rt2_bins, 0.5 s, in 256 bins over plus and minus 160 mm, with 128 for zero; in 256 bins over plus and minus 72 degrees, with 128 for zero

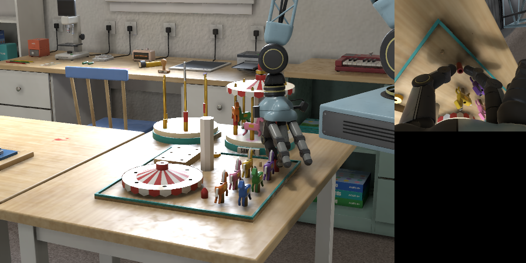R 404 95 45, -10 4 -99, -90 42 11, 16, tips 0 -21 176, 30 124 157, 0 18 178, -30 125 157. Base. Camera -646 1410 575, 70 -67 -26, -70 -72 -1

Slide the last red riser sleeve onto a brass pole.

0 128 128 138 128 128 128 255 128 134 126 128 124 131 128 119 124 128 124 132 128 128 128
